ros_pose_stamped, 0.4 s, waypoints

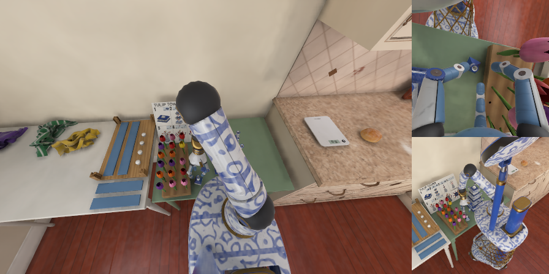R 279 177 136, -39 12 -91, 29 96 0, 47, tips 0 -32 147, 27 16 147, -27 16 147. Base. Camera 12 146 866, 57 -4 -82, -7 -100 0
pose: {position: {x: 0.2786, y: 0.1769, z: 0.1356}, orientation: {x: -0.144, y: -0.967, z: -0.032, w: 0.206}}
gripper: {position: 0.0471}
thumb: {thumb_x: 0.0000, thumb_y: -0.0315, thumb_z: 0.1467}
index: {index_x: 0.0271, index_y: 0.0156, index_z: 0.1466}
middle: {middle_x: -0.0274, middle_y: 0.0162, middle_z: 0.1466}
base: {forward: 0.0000, left: 0.0000, turn_left: 0.000}

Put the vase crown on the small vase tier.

pose: {position: {x: 0.2772, y: 0.1728, z: 0.1145}, orientation: {x: -0.144, y: -0.967, z: -0.033, w: 0.206}}
gripper: {position: 0.0388}
thumb: {thumb_x: 0.0000, thumb_y: -0.0265, thumb_z: 0.1467}
index: {index_x: 0.0231, index_y: 0.0136, index_z: 0.1467}
middle: {middle_x: -0.0234, middle_y: 0.0132, middle_z: 0.1466}
